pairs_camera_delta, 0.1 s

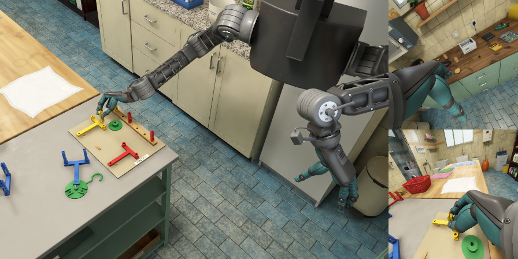R -394 -67 1490, -56 82 15, -70 -56 45, 5, tips 15 36 124, 24 56 125, 6 56 125, -10 43 55. L 302 151 839, -18 69 70, -77 -54 34, 96, tips 15 12 123, 21 -106 124, 4 -106 125, -13 -107 122. Base. Camera 1149, 8 -69 -72

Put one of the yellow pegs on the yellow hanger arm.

R: position x=+3 y=+1 z=+1 rotation rx=+0.2 ry=-1.1 rz=+1.8 grip=-5 thumb thumb_x=+3 thumb_y=+22 thumb_z=-9 index index_x=-2 index_y=-11 index_z=-4 middle middle_x=+0 middle_y=-10 middle_z=-5 ring ring_x=+0 ring_y=+0 ring_z=+0 | L: position x=+0 y=+0 z=+0
